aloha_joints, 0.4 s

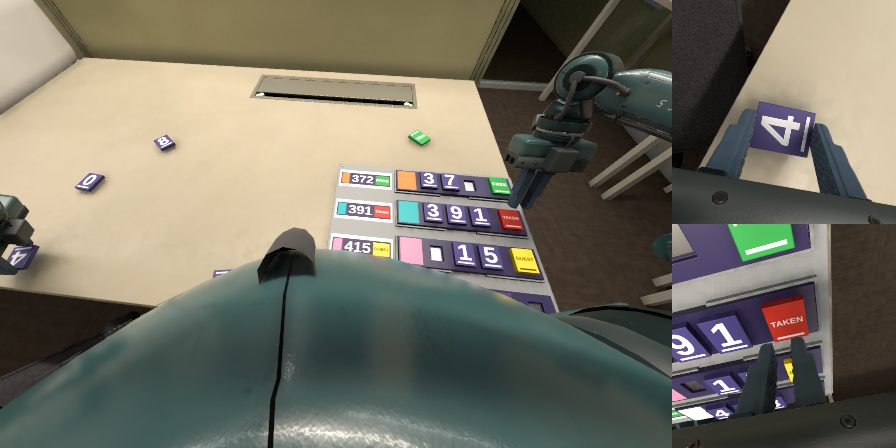R joints 79 79 -85 101 -79 103 -141, 331 -412 73, -39 9 -92, -26 -97 1, 14. L joints 73 86 -88 104 -121 85 114, 373 560 36, 0 46 -89, 100 2 1, 48. Torso joints 285. Base. Head -8 58. Camera 98 -10 448, 53 -8 -85, -14 -99 0
[1.278, 1.497, -1.545, 1.807, -2.112, 1.486, 1.988, 0.43, 1.374, 1.370, -1.489, 1.767, -1.383, 1.803, -2.467, 0.13, 0.285, 0.000, 0.000, 0.000, -0.144, 1.007]

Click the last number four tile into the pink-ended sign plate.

[1.335, 1.501, -1.466, 1.937, -2.006, 1.648, 1.832, 0.34, 1.427, 1.373, -1.419, 1.856, -1.495, 1.705, -2.393, 0.13, 0.285, 0.000, 0.000, 0.000, -0.144, 1.007]
